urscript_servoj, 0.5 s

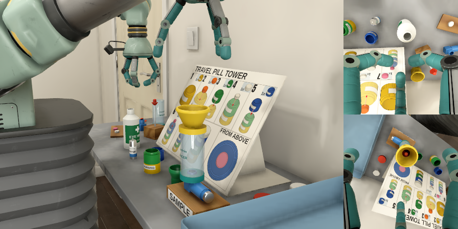R joints 119 42 -82 108 -112 138 110, 401 -201 324, 0 0 -100, 0 100 0, 142, tips 0 -82 147, 71 41 147, -71 41 147. L joints 119 46 -105 117 -103 105 152, 421 210 205, 1 0 -100, -46 89 0, 28, tips 0 22 133, 19 -11 133, -19 -11 133. Torso joints 335. Base. Camera 87 -737 340, 42 88 -22, 90 -43 0
servoj([2.0753, 0.7361, -1.4386, 1.8854, -1.9622, 2.4049, 1.9152]) # right
rq_move(0) # right
set_thumb([0.000, -0.082, 0.147]) # right
set_index([0.071, 0.041, 0.147]) # right
set_middle([-0.071, 0.041, 0.147]) # right
servoj([2.0812, 0.7970, -1.8338, 2.0378, -1.7930, 1.8315, 2.6522]) # left
rq_move(204) # left
set_thumb([0.000, 0.022, 0.133]) # left
set_index([0.019, -0.011, 0.133]) # left
set_middle([-0.019, -0.011, 0.133]) # left
set_torso([0.335])
set_base([0.000, 0.000, 0.0000])

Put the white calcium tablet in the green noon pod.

servoj([2.0761, 0.7336, -1.4361, 1.8883, -1.9613, 2.4058, 1.9204]) # right
servoj([2.0824, 0.8011, -1.8339, 2.0415, -1.7932, 1.8318, 2.6518]) # left
rq_move(205) # left
set_index([0.019, -0.011, 0.132]) # left
set_middle([-0.019, -0.012, 0.132]) # left
set_base([0.009, -0.052, 0.1821])
